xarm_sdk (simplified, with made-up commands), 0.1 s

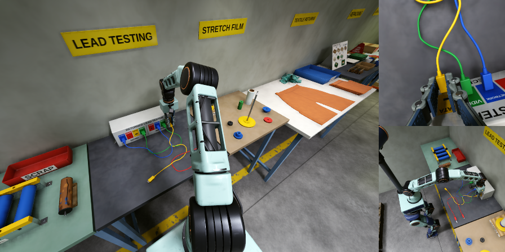R 634 -179 72, 5 1 -100, 4 100 1, 16. Base. Camera -11 90 683, 62 -40 -68, -54 -84 0
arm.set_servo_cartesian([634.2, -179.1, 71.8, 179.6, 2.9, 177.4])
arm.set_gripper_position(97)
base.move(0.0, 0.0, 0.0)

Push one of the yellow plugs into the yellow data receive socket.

arm.set_servo_cartesian([642.3, -179.5, 72.6, 179.8, 2.4, 177.8])
arm.set_gripper_position(0)
base.move(0.1, 0.0, 0.0)
